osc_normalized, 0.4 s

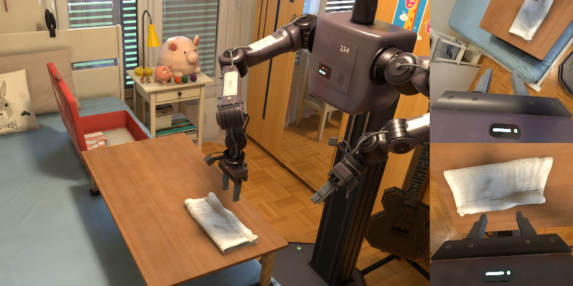R 479 -10 881, -1 0 -100, -1 -100 0, 59. L 376 275 1018, 62 -17 -76, -75 -41 -52, 39. Base. Camera 1163 994 1751, -45 -74 -49, -87 49 6

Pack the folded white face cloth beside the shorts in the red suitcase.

[0.089, 0.030, -0.253, 0.000, -0.016, 0.023, -0.08, 0.000, 0.000, 0.000, 0.000, 0.000, 0.000, 0.28, 0.000, 0.000, 0.000]
